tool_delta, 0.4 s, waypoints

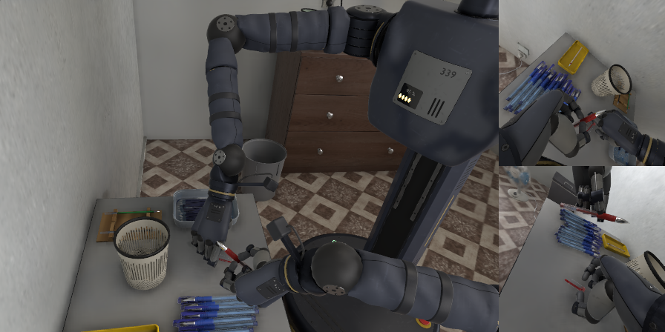R -8 635 532, 1 100 0, -24 1 -97, 11, tips 17 28 106, 18 66 108, 6 43 74, -10 40 66, -21 39 59. L 30 533 439, -31 43 84, 64 -56 53, 0, tips 18 -34 107, 19 -55 108, 6 -44 64, -10 -42 58, -21 -41 52. Camera 1263, 6 58 81, 99 -10 0

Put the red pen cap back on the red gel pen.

R500501513500500500500t500500499i500500500m500501500r500500500l500500500 L500500500500500500501t500495498i501505497m500500500r500500500l500500500
